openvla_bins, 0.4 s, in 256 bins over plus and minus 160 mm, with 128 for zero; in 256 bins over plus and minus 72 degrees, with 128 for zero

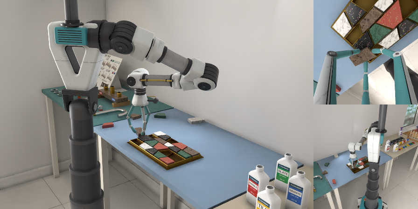R -85 139 1771, -1 95 31, -62 24 -74, 43, tips 0 -27 199, 24 15 199, -24 14 199. Base. Camera 752, 0 -95 -31

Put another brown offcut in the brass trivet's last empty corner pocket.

122 130 124 129 119 125 41 128 128 128 128 129 128 128 128 128 128 128 128
